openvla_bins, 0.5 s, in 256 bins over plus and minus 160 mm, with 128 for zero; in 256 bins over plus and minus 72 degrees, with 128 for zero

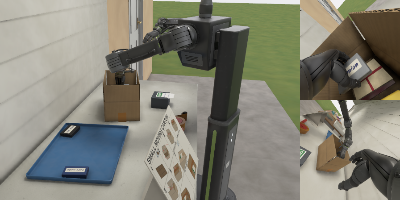R -1 -375 1863, -33 92 19, -46 1 -89, 70, tips 13 -2 104, 17 80 105, 4 81 105, -10 82 102, -23 82 89. L -176 -86 1722, 0 92 39, 10 39 -92, 60, tips 12 -2 104, 18 -75 105, 4 -75 105, -11 -75 102, -24 -72 91. Base. Camera 746, 1 -92 -40

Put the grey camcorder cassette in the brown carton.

128 128 128 128 128 128 221 128 128 128 128 128 128 128 128 128 128 128 128 128 128 128 128 162 142 128 128 128 142 129 127 129 128 128 128 128 128 128 128 128 128 128 128 128 128 128 128
